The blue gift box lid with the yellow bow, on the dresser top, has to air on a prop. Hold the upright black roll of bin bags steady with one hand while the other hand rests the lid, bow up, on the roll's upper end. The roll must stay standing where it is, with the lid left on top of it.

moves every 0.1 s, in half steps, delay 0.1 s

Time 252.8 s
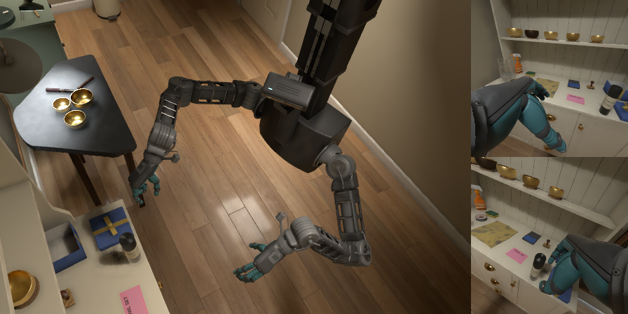C555 R449767394516596476419499441026t515518624i515575626m506544575r490540566e467751506 L532783350441578521545509589096t515509624i521398625m504397625r487397622e641807368

R434562506492504494500r500500501 L400546518510490520500
R435562504490506493500 L398546516509490522500
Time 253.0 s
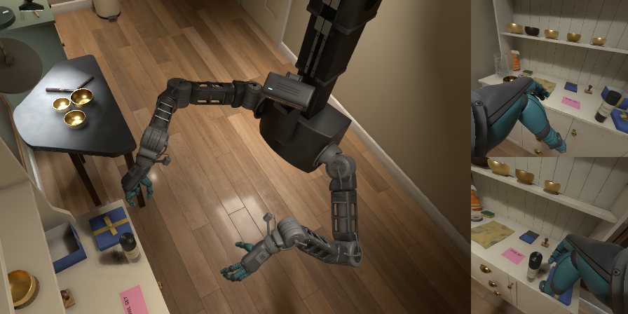C555 R442774395518595474418499442026t515518624i515575626m506544575r490540566e465755508 L521787352435573522540508591096t515509624i521398625m504397625r487397622e635811369

R435564504489506494500 L398548519511490523500
R434564506491506496500 L398548519511490523500
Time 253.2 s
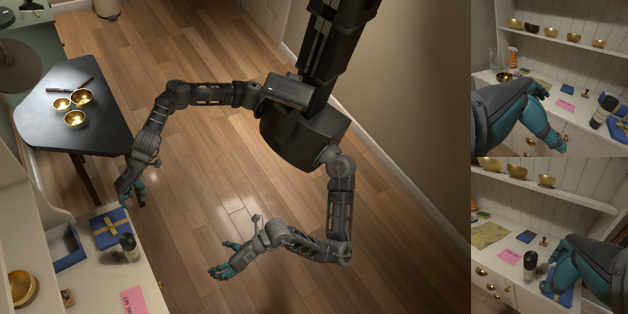C555 R436780395519593470417499444026t515518624i515575626m506544575r490540566e464759509 L510791354429567522537508593096t515509624i521398625m504397625r487397622e628816372

R434562506492504494500 L397550518510488520500
R436562505492504494500 L398548516510488520500
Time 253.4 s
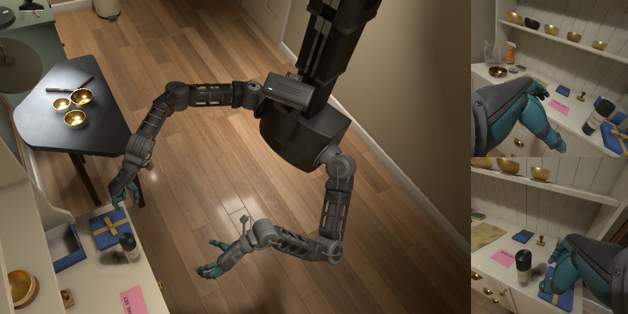C555 R429787396520592467416499446026t515518624i515575626m506544575r490540566e463763511 L500796356424560522533507594096t515509624i521398625m504397625r487397622e621821375

R436562505492506494500 L397548518510490520500
R436564505492506494500 L398548519511490523500
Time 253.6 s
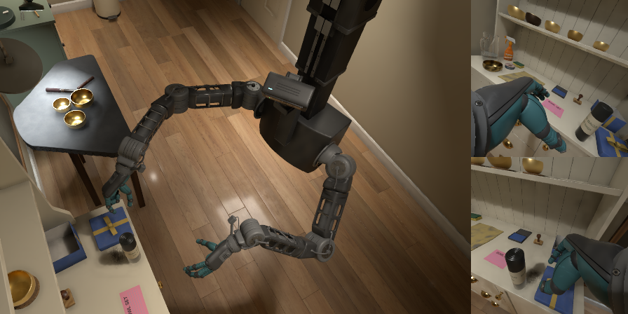C555 R422793396522591464415499447026t515518624i515575626m506544575r490540566e463767511 L489801358419554521529505596096t515509624i521398625m504397625r487397622e614825380

R438566503492506494500 L397550518511488523500
R439568505491504496500 L398550516512488521500e433512547
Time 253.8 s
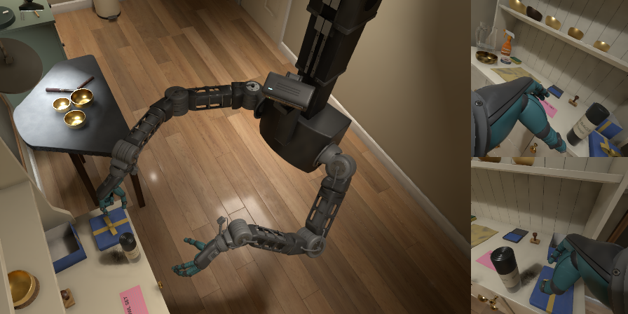C555 R416800396523589461414500448026t515518624i515575626m506544575r490540566e463770510 L478805360414547521525504597096t515509624i521398625m504397625r487397622e606828385

R445568504491504496500 L400546518508490519500e441490526
R453564503 L404542516506492515500e445472507
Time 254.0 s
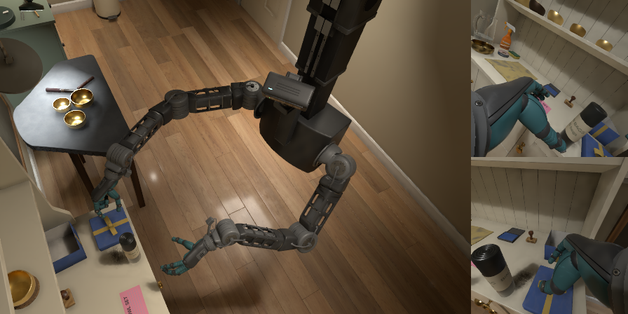C555 R410807397524588459414500449026t515518624i515575626m506544575r490540566e463774509 L468810362410540519521501598096t515509624i521398625m504397625r487397622e599830391

R467556501 L416538512504494511500e446474509
R483538500 L438526506
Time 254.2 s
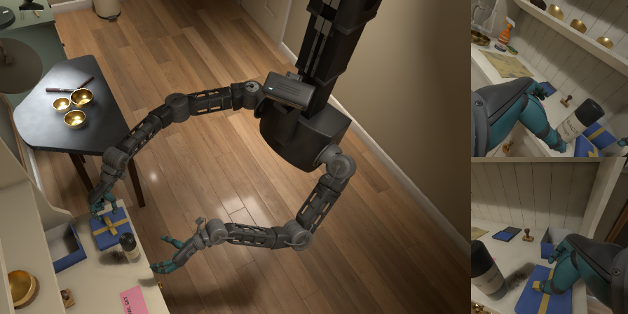C555 R405813397525587457413500450026t515518624i515575626m506544575r490540566e464777507 L458814365408535518519500598096t515509624i521398625m504397625r487397622e594827392

R494520501500502500500 L463516503
R500506500 L484506501
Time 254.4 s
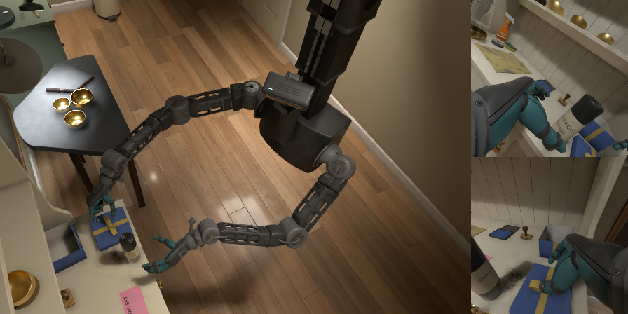C555 R404816397525587457413500450026t515518624i515575626m506544575r490540566e464779506 L452816365408534517519500598096t515509624i521398625m504397625r487397622e589825393

hold
hold
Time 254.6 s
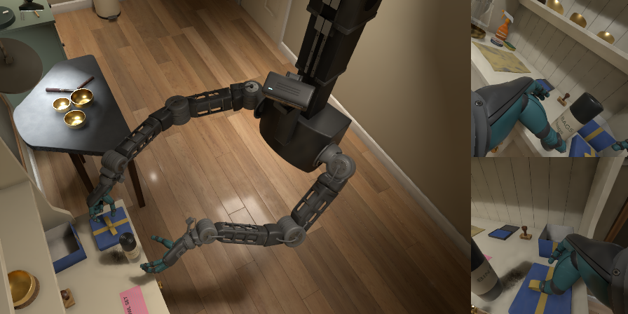C555 R404817397525587457413500451026t515518624i515575626m506544575r490540566e464779506 L451817366407534517518500598096t515509624i521398625m504397625r487397622e587825394

hold
R502516501 L483506502
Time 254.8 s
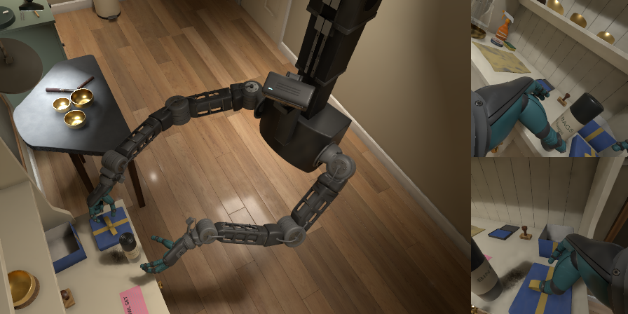C555 R404817397525587457413500451026t515518624i515575626m506544575r490540566e464779506 L451817365407534517518500598096t515509624i521398625m504397625r487397622e587825394

R503532500i500498499 L464514505t500496501i500504501m500504500r500504500
R504550501t500504500i501494499m500500499r500500499 L444520511t500494501m500501500
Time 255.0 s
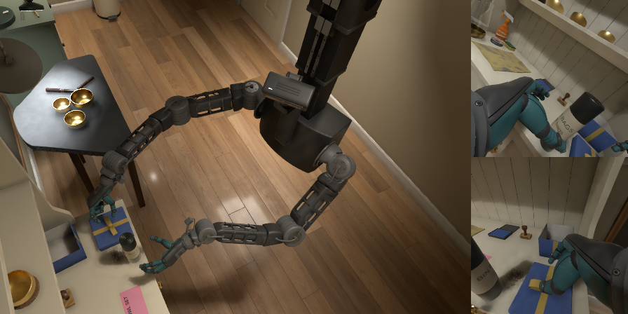C555 R404819397525587457413500451026t515518624i515575626m506544575r490540566e464780506 L449818366408534517518500598096t515509624i521398625m504397625r487397622e586824395

R502556501i500496500 L436522512500498500500t500494500i500506500m500504500r500504500e446462519
R502558501t500503500i500497500 L437522511t500496500m500505500r500505500e446454512
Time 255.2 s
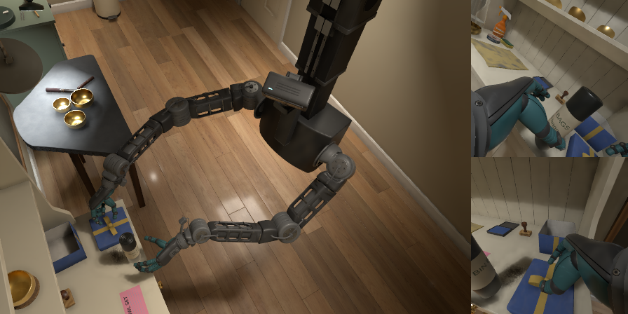C555 R405824397525587457413500451023t515520624i515572625m506544574r490540566e464782506 L443820367408534517518500598089t515504625i521401626m504399625r488401622e581822397

R500550500t500503500i500497500m500500501 L447518508t500492500i500508500m500510500r500511500e453454510
R503536500t500503500i500495500m500500501 L464514505t500489500i500511500m500512500r500512500e466466509
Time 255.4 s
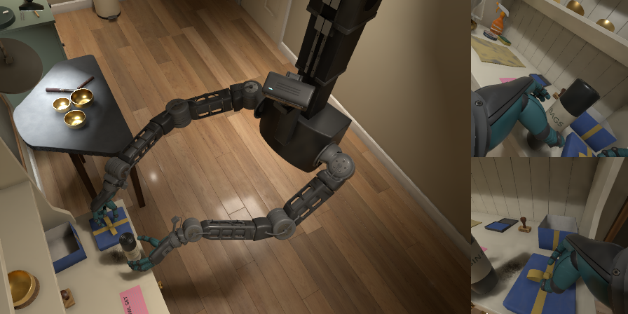C555 R405830398525587457413500451021t515522624i515571625m506544574r490540566e465784506 L436822368407534517518500598083t515502625i521405625m504403625r488404622e575818399

R503522500t500504500 L476508505t500489500i500512500m500512500r500512500e476474505
R500510500t500504500i500496500 Lt500490500i500510500m500512500r500512500
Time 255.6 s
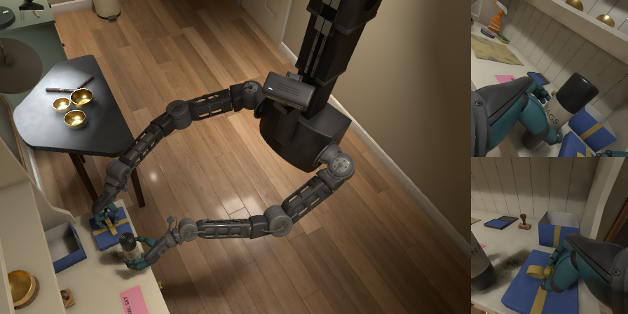C555 R405833397525587457413500451017t515524624i515568625m506543574r490540566e465786506 L433823369407534517518500598068t515494625i521413626m504411625r488412622e571814400

Rt500504500i500495500 Lt500490500i500511500m500512500r500512500
Rt500504500i500495500 Lt500490500i500511500m500512500r500510500
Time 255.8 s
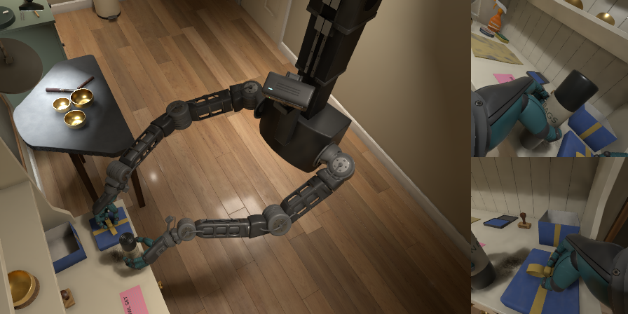C555 R405834397525587457413500451014t515526624i516566625m506543574r490540566e465787506 L432824369407534517518500598056t515489625i521419626m504418626r488420622e570812400

R500500500t500504500i500495500 Lt500500499i500499500m500498500r500501500
Rt499504500i500495500 Lt500497499i500498499m500496499r500499500
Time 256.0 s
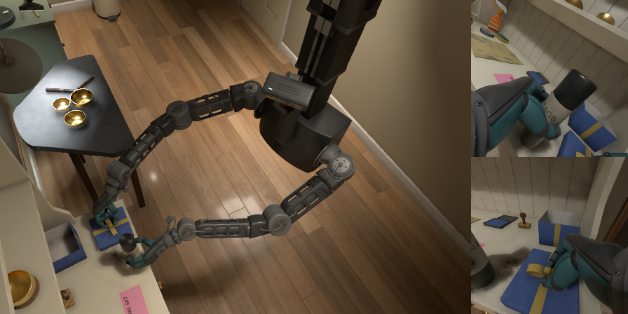C555 R405834397525587457413500451010t515528624i516563626m506544574r490540566e465787505 L432824369407534516518500598047t515487625i521425626m504424626r488424622e570812400

Rt499504500i500495500 Lt501491499i500501499m500497499
Rt500504500i501495500 Lm500501499r500501500
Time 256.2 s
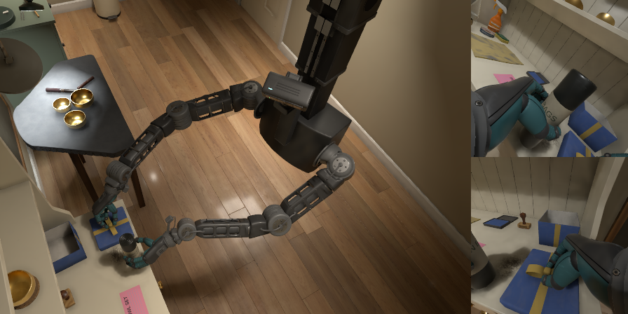C555 R405834397525587457413500451006t515530624i516560626m506544574r490540566e465787505 L432824369407534516518500598051t515486624i521422625m504420625r488423622e570812400

Rt500501500i500497499 Lt501488499i500508500m500507500
R500498500t501506498i501493497m500500498r500500499 Lt500489499r500503499
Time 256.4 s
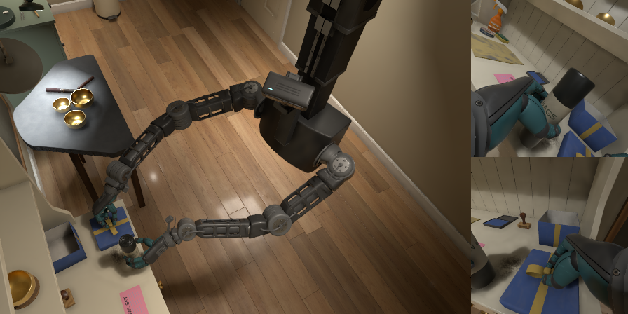C555 R405834397525587457413500451005t515531625i516559626m506544574r490540566e465787505 L432824369407534516518500598047t516484624i521423625m504421625r487422622e570812400

R500488500t501511497i502489496m500500497r500500497 Lt500488498i500509499
R500468500t501513496i502488496 Lt500487498m500505499
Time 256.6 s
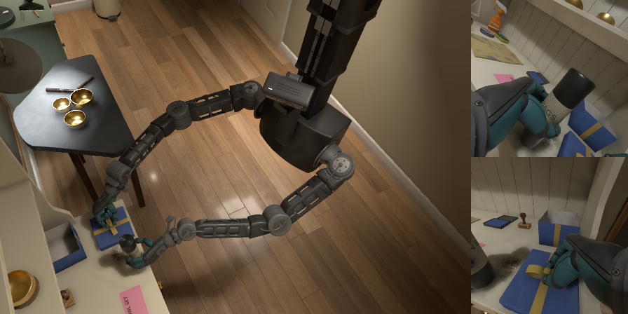C555 R405834397525587457413500451005t515531624i516558625m506544574r490540565e465787505 L432824369407534516517500598046t516484624i521424626m504423625r487423621e570812400

R502432501t501513496m500500497r500500497 Lr500502500
R504402501i502488496m500500497r500500497
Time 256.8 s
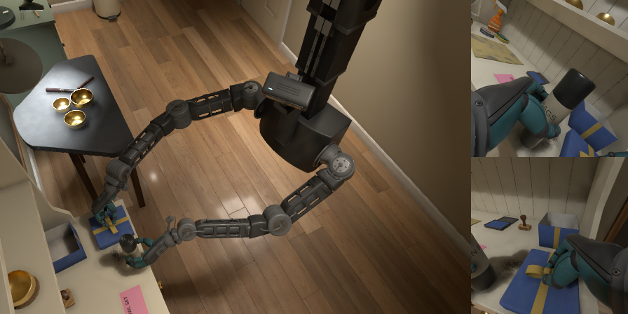C555 R405830398525587457413500451004t515532624i516558625m506544572r490540563e465786506 L432824369407534516518500598046t515484624i521425625m504423625r487423621e570812400

R506386502499502502500m500500497
R509386502500506500500m500500497r500501497
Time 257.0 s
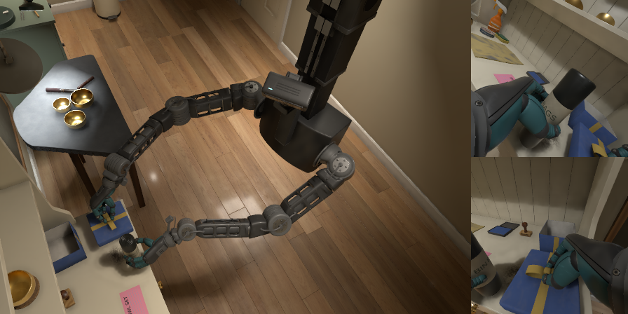C555 R406819398524587457413500451004t515532624i516558625m506544570r490540561e464782507 L432824369407534516518500598045t515484624i521425625m504423625r487423621e570812400

R518388496500510500500
R527390487500514500500t502512497m500500497r500501497
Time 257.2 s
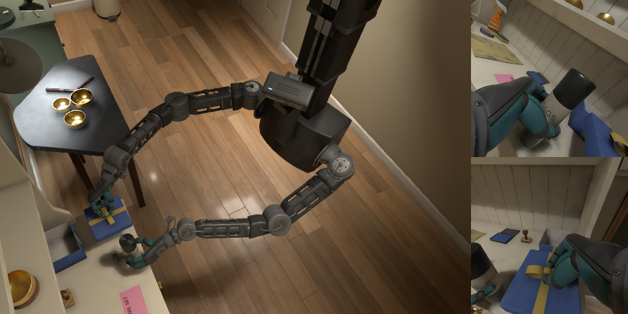C555 R406807398523587456412500453004t515532624i517558626m506544568r490541559e463777509 L432824369407534516518500598045t515484624i521425625m504423625r487423622e570812400

R535394476500516500500
R542402467501516498500m500500497r500501498
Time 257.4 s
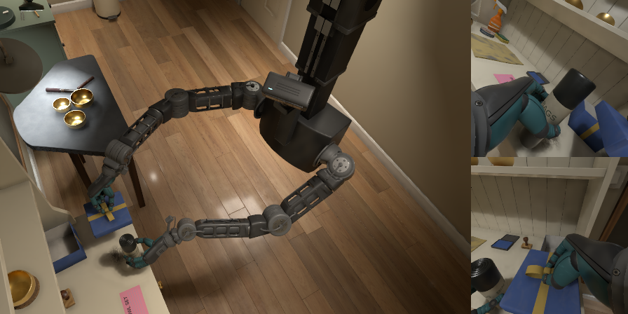C555 R409796396520587454409499458004t515532624i517558625m506544567r490541558e463771509 L432824369407534516518500598045t515484624i521425625m504423625r487423622e570812400

R547420457500514500500
R550444453500512500500m500501497r500501499
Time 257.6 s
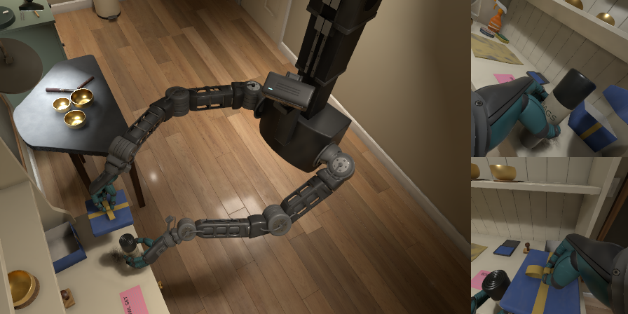C555 R414786392518587453407500464004t515532624i517558625m506544565r490542557e464766506 L432824369407534516517500598045t515484624i521425625m504423625r487423622e570812400

R555472443500512500500 L500500500
R557496433500512500500
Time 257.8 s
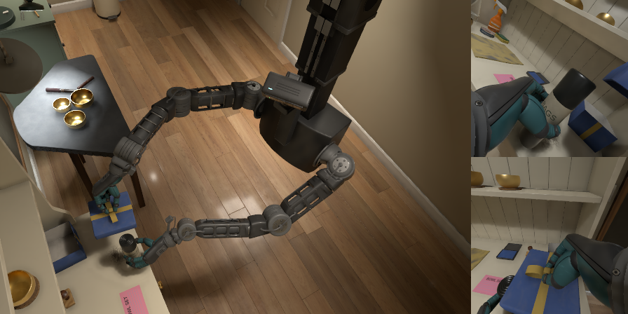C555 R418781387516587453405500468004t515532624i517558626m506545564r490542556e466763502 L432824369407534516517500598045t515484624i521425625m504423625r487423622e570812400

R559522424500510500500
R556538427500508500500
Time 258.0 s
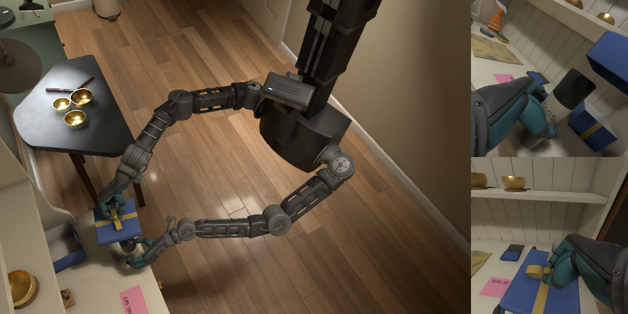C555 R424782380514587452404500472004t515532624i517558626m506545563r490543556e468761497 L432824369407534516517500598045t515484624i521425625m504423625r487423622e570812400

R543542445500506500500
R525538466
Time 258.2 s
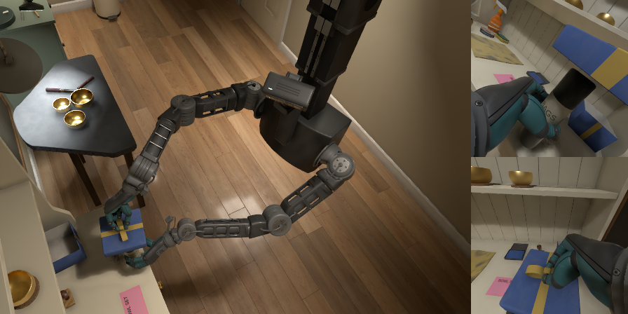C555 R430786372513587452403500474004t515532624i517558626m506545563r490543556e471762490 L432824369407534516517500598045t515484624i521425625m504423625r487423622e570812400

R511528486
R504516495
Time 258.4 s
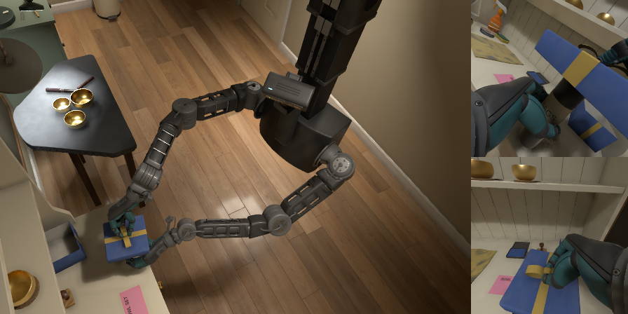C555 R432790370512587452403500475004t515532624i517558626m506545563r490543556e473763487 L432824369407534516517500598045t515484624i521425625m504423625r487423622e570812400

hold
R500502500
